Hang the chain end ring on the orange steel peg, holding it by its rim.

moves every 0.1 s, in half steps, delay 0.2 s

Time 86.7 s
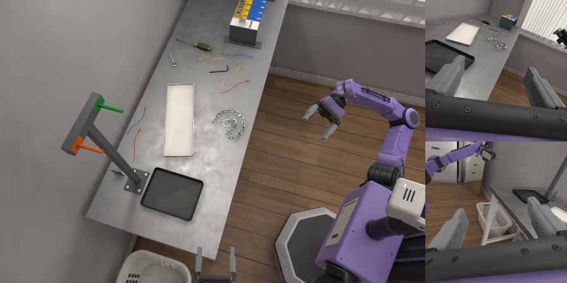C565 R590748377434507426430460559094e700782405 L498748271502511599599489499094e558783177

hold
R500498500 L500498500
R500492500e500492500 L500492500e500492500
R500482500e500482500 L500482500e500482500
R500470500e500470500 L500470500e500470500
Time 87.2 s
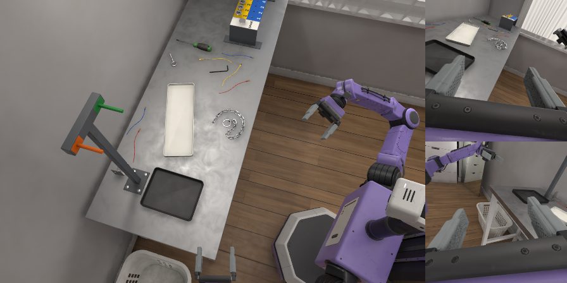C565 R590748377434507426430460559094e700782405 L498748271502511599599489499094e558783177

R502460499e500460500 L500460500e500460500
R500450500e500452500 L500450500e500452500
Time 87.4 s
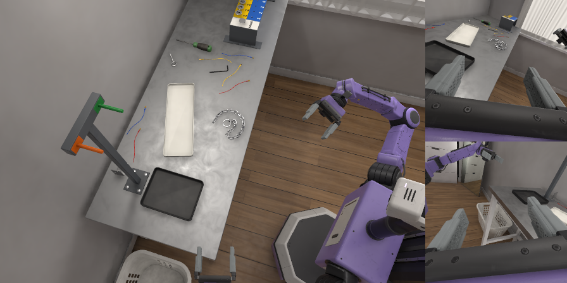C565 R590746377434507426430460559094e700781405 L498747271502511599599489499094e558782177

R500442500e498444501 L500442500e498446501
R500434500e498440501 L500434500e497442502
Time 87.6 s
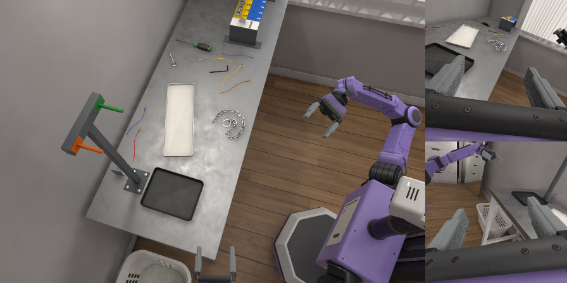C565 R590743377434507426430460559094e700778405 L498743271502511599599489499094e558779177

R500434500e498440501 L500434500e497442502
R500438500e498442501 L500438500e498444501
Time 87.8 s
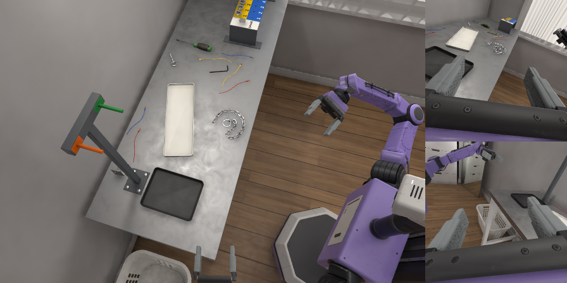C565 R590738377434507426430460559094e700774405 L498739271502511599599489499094e558775177

R500442500e500444500 L500442500e500444500
R500444500e500444500 L500444500e500444500
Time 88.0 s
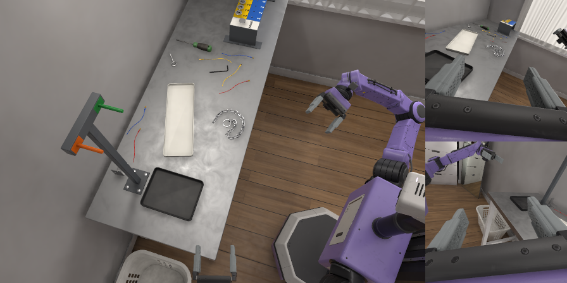C565 R590733377434507426430460559094e700769405 L497733271502511599599489499094e557770177

R500446500e502446499 L500446500e502444499
R500444500e500444500 L502444499e500444500
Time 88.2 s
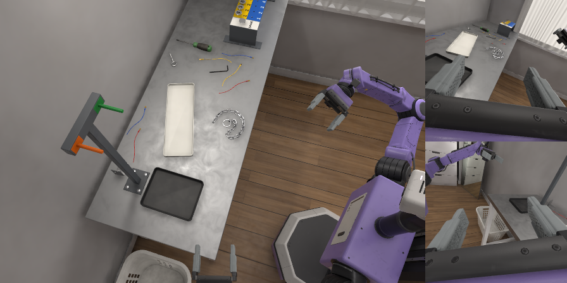C565 R590728377434507426430460559094e699765405 L497729271502511599599489499094e557766177

R500446500e500446500 L502446499e502446499
R500446500e500446500 L500446500e500446500
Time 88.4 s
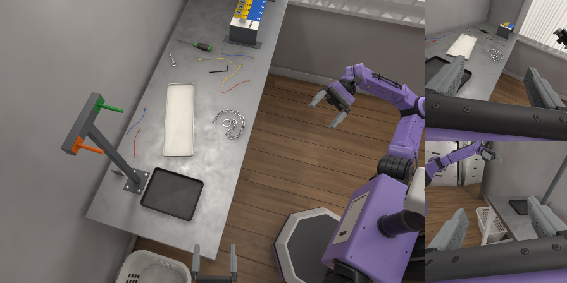C565 R590724377434507426430460559094e699760405 L497724271502511599599489499094e557761177

R500448500e502448499 L500448500e500446500
R500448500e502446499 L500448500e500446500
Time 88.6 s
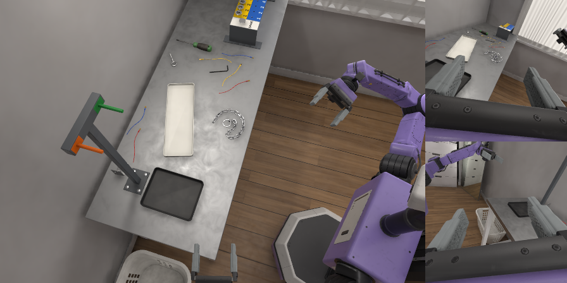C565 R590719377434507426430460559094e699756405 L498720271502511599599489499094e557757177

R500444500e500444500 L500444500e500444500
R500444500e500444500 L500444500e500444500
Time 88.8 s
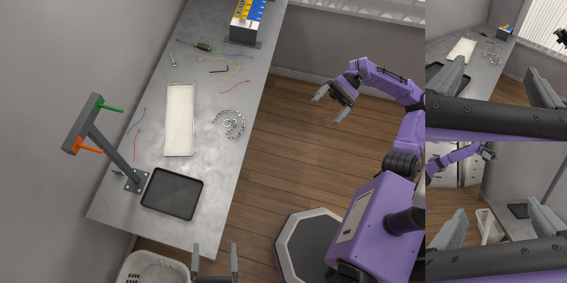C565 R590715377434507426430460559094e699752405 L498716271502511599599489499094e557753177

R502444499e500446500 L500444500e500444500
R500446500e500446500 L500446500e500446500
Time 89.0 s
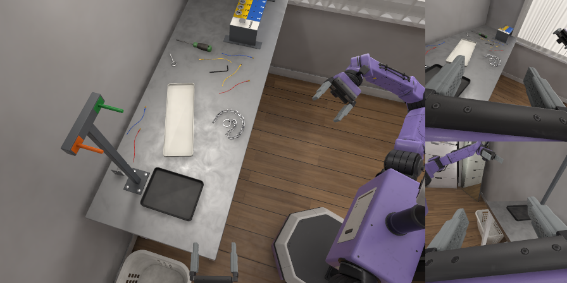C565 R590711377434507426430460559094e700747405 L498711271502511599599489499094e557749177

R500448500e502448499 L500446500e500446500
R500446500e500446500 L500444500e500446500
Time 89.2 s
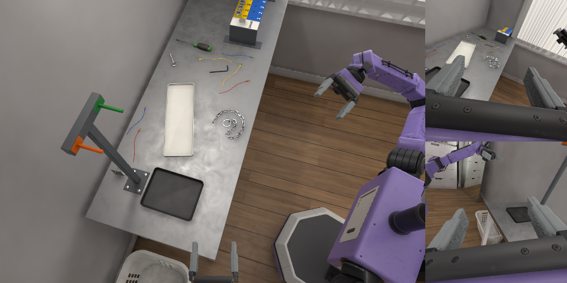C565 R590707377434507426430460559094e700743405 L498707271502511599599489499094e557744177

R500446500e500446500 L500446500e500446500
R500444500e500446500 L500444500e500446500
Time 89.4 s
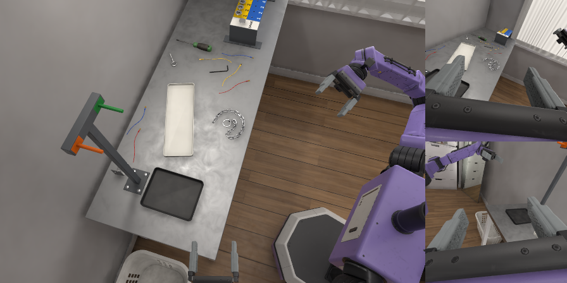C565 R590702377434507426430460559094e700739405 L498703271502511599599489499094e557740177

R500446500e500446500 L500448500e500448500
R500446500e500446500 L500446500e500448500
